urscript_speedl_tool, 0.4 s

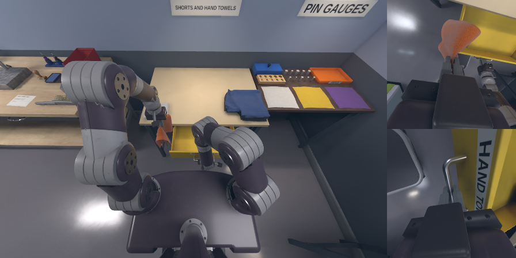R 74 892 291, -1 93 36, 0 -36 93, 12. L -181 594 401, 1 100 1, 100 -1 1, 8. Base. Head 0 58. Camera 1592, 0 85 53, 100 0 0

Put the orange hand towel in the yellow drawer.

speedl(in_tool([-0.002, -0.024, -0.006, 0.02, 0.01, 0.00]), a=5) # right
rq_move(255) # right
speedl(in_tool([0.000, 0.000, 0.000, 0.00, 0.00, 0.00]), a=5) # left
rq_move(243) # left
set_base([0.000, 0.000, 0.000])
set_head([0.00, 0.00])
